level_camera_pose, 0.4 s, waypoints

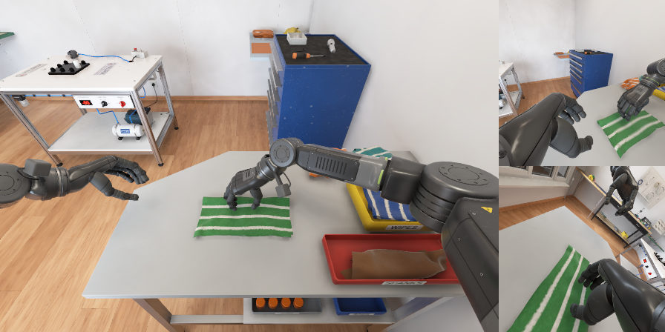R -15 529 395, -2 100 0, -100 -2 0, 40, tips 15 19 124, 21 74 125, 4 74 125, -13 75 122, -28 77 109. L -271 403 356, 65 76 4, -13 17 -98, 36, tips 15 -22 124, 21 -72 125, 4 -73 125, -13 -73 121, -28 -74 109. Base. Head 0 40. Camera 573, 0 68 73, 100 0 0
R496632349498600500400498500040t500500500i500500500m500500500r500500500l500500500 L432601339565576504487517402036t500500500i500500500m500500500r500500500l500500500 B500500500 E500500

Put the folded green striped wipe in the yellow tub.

R496639347498600500400498500040
